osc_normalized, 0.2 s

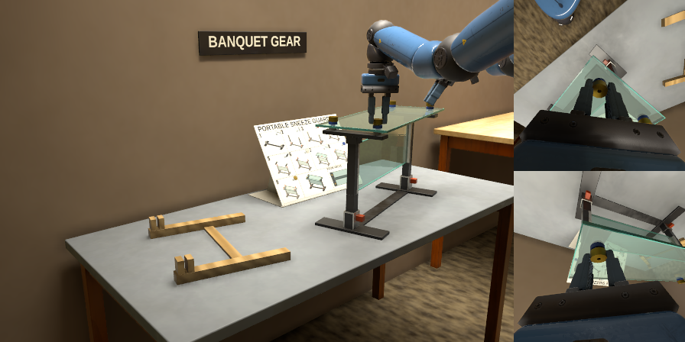R 538 -685 348, 45 23 -86, -46 89 0, 26. L 560 -209 342, 0 0 -100, 89 45 0, 25. Base. Camera 132 1030 532, 54 -80 -25, -83 -55 -2

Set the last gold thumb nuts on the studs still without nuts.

[0.000, 0.000, 0.000, -0.002, 0.004, 0.000, 0.23, 0.000, 0.000, 0.000, -0.002, 0.003, -0.160, 1.00, 0.000, 0.000, 0.000]
